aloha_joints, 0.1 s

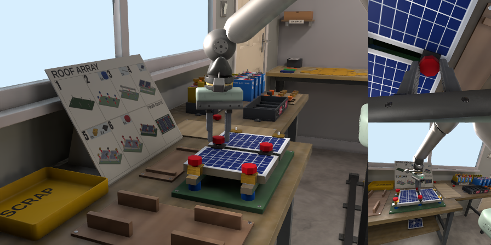R joints 33 43 -25 92 22 50 90, 403 -433 910, 0 0 -100, 40 -92 0, 30. Torso joints 533. Base. Camera 1302 -129 1197, -88 -39 -26, -40 92 -1
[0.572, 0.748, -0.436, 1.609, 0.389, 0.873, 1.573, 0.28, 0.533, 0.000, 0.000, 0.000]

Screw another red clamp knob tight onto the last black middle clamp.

[0.491, 0.777, -0.559, 1.616, 0.502, 0.895, 1.998, 0.19, 0.533, 0.000, 0.000, 0.000]
